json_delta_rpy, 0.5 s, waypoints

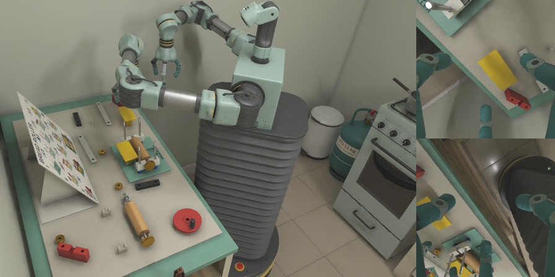R 424 -149 1042, 2 -1 -100, -94 34 -2, 84, tips 0 -50 147, 43 25 147, -43 25 147. L 523 21 1006, 5 2 -100, 83 56 5, 95, tips 0 55 147, 48 -28 147, -48 -28 147. Base. Camera 30 1206 1847, 10 -77 -63, -98 -20 9

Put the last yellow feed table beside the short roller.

{"right": {"position": {"x": 0.2, "y": -0.9, "z": -0.2}, "thumb": {"thumb_x": 0.0, "thumb_y": 0.3, "thumb_z": 0.0}, "index": {"index_x": 0.0, "index_y": 0.9, "index_z": 0.1}, "middle": {"middle_x": 0.3, "middle_y": 0.3, "middle_z": 0.1}}, "left": {"position": {"x": 37.4, "y": -61.0, "z": -63.6}, "rotation": {"roll": -0.9, "pitch": 2.6, "yaw": 4.9}, "thumb": {"thumb_x": 0.0, "thumb_y": 0.2, "thumb_z": 0.0}, "index": {"index_x": 0.0, "index_y": -0.4, "index_z": 0.0}, "middle": {"middle_x": -0.4, "middle_y": -0.1, "middle_z": 0.0}}}
